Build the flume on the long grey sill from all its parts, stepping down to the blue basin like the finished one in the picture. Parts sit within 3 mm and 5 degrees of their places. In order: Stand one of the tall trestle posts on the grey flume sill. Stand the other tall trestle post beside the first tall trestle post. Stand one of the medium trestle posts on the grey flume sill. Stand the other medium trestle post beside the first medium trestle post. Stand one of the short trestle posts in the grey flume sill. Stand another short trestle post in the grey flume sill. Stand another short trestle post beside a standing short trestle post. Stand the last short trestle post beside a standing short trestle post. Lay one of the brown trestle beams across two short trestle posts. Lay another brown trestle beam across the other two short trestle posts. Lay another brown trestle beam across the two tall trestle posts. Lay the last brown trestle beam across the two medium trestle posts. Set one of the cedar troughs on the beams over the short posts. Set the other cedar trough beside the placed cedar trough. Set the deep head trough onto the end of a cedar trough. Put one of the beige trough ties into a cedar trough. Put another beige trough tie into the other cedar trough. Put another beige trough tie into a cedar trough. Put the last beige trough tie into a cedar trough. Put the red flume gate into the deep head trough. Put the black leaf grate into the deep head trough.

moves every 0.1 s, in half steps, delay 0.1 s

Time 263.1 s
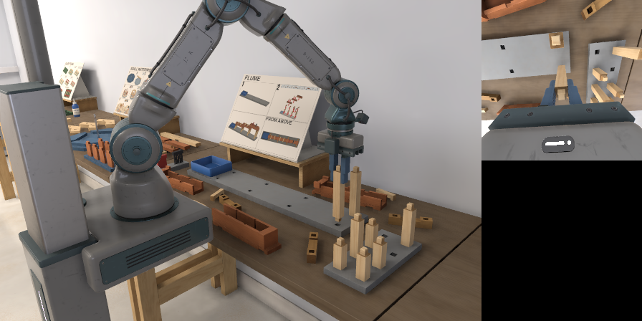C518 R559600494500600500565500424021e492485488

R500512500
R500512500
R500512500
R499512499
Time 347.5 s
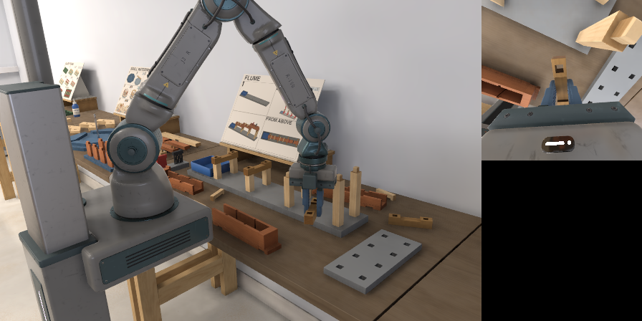C518 R540611484500600499592500460021e487480482

R540398557500528500500
R552406552500530500500
R576436547500536500500
R593466541500540500500
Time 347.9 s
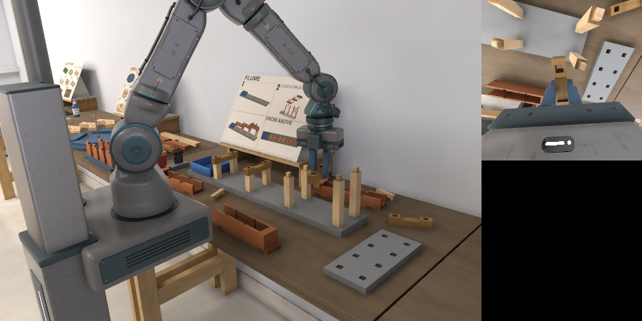C518 R549591496500600499582500442021e482478486

R588496529500534500500
R565508515500524500500
R537512505501514499500
R518512504
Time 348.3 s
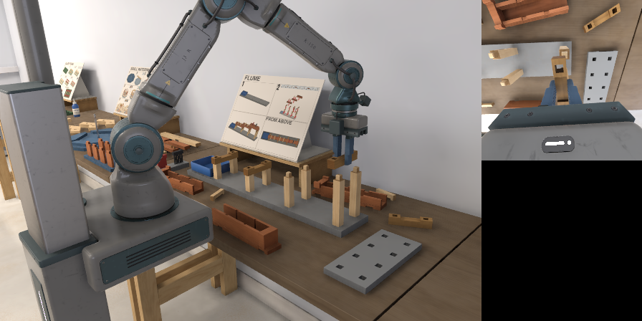C518 R565590501499600499567500426021e491485491

R509508503500502500500
hold
hold
R499500499
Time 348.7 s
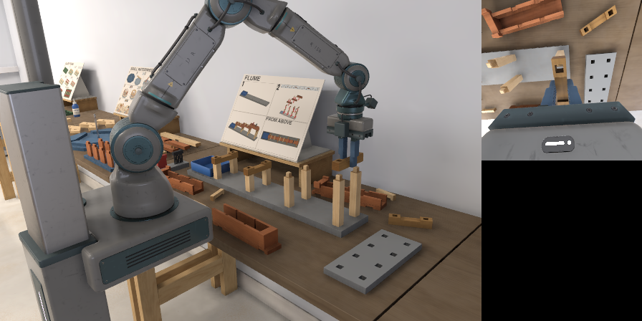C518 R566591501499600499566500425021e493486491

hold
hold
hold
R500502500
R500506500
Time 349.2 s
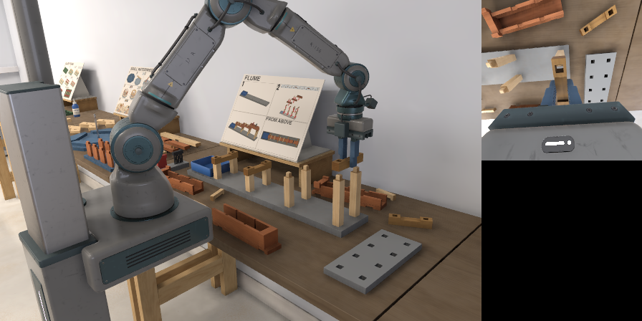C518 R566592501499600499566500425021e492486491

R500510500
R499512499
R499512499
R500512500
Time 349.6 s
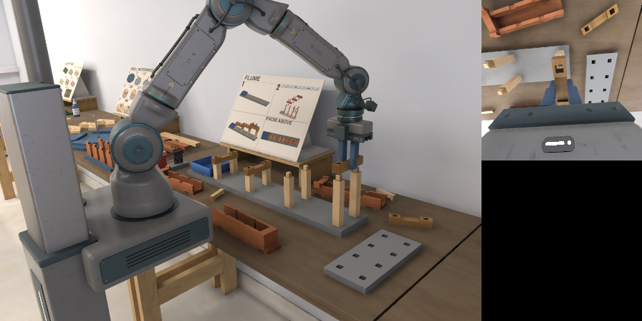C518 R566594501499600499566500425021e493487491

R500512500
R500512500
R500512500
R500512500
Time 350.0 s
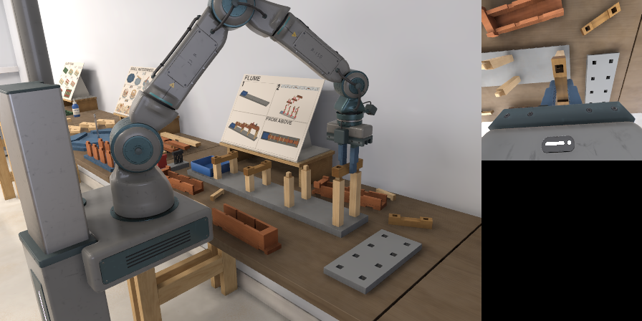C518 R566596501499600499566500425021e494488491

R500512500
R499512499
hold
R500502500
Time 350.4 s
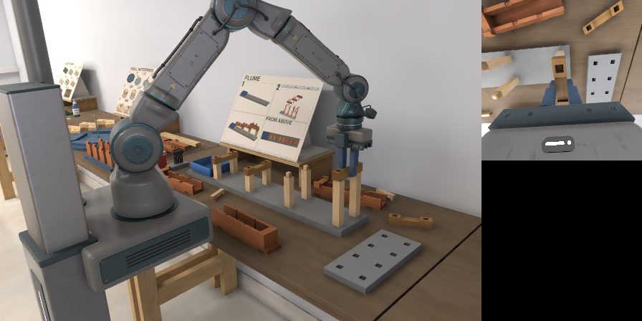C518 R566598501499600499566500425021e495489492

hold
hold
R500500500500500500511
hold
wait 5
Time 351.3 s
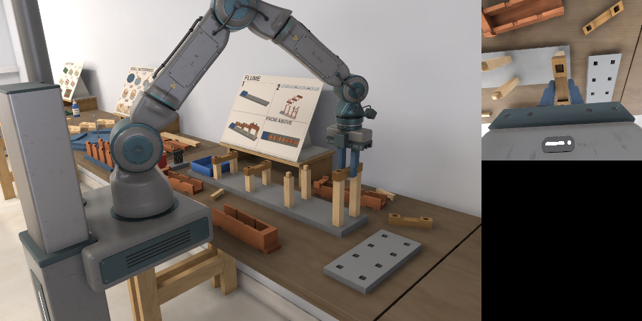C518 R566598501499600499566500425032e495489492

hold
R500488500
R500466500
R506434500500504500500
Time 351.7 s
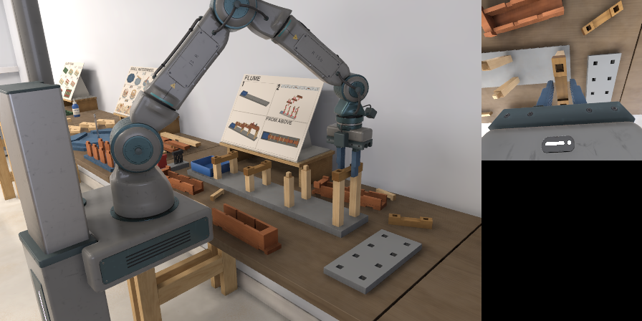C518 R566596501499600499566500425032e494488491

R514404500500512500500
R538410498500528500500
R571446495500550500500
R593498495501566501500
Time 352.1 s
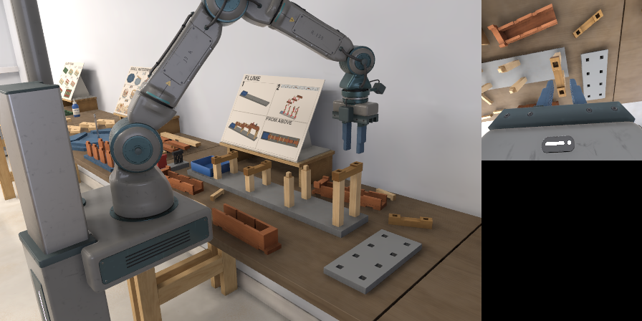C518 R573579500500600499550499413032e493487491

R600538496501570501500
R593570495500566500506
R585594495499560499500
R579612495500556500500
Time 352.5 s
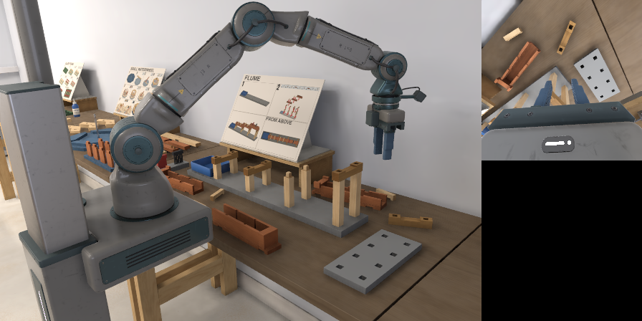C518 R592591499499600499506499400038e509505495

R576618495501554499500
R571620495501550499500
R564620497500544497500
R547608497499532499500
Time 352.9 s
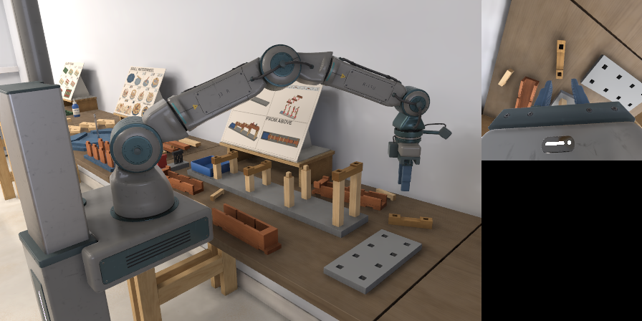C518 R607614499499600499471499404038e523531495

R524584498500518500500
R507556498
R501532499
R500518500
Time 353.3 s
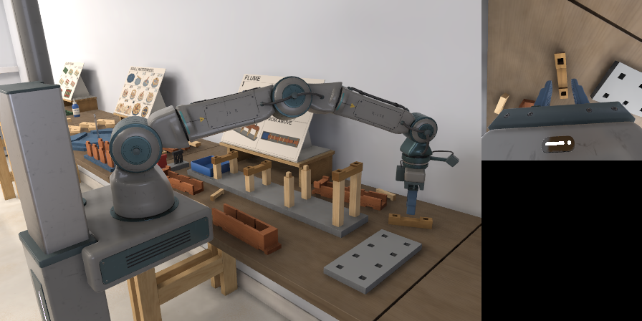C518 R610627498499600499464499407038e526543494

R500510500
hold
hold
hold
R501520499
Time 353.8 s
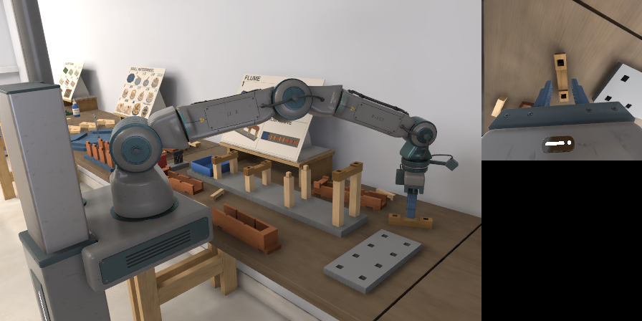C518 R610629498499600499464499407038e526544494

R501538499
R500544497
R501530499
R500518500
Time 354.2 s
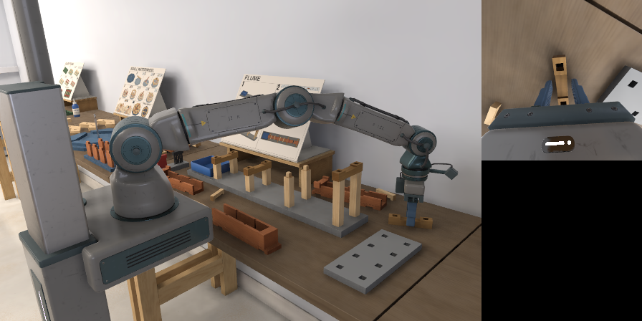C518 R610636498499600499464499407038e527549493

R500512500
hold
hold
hold
R500502500500502500472
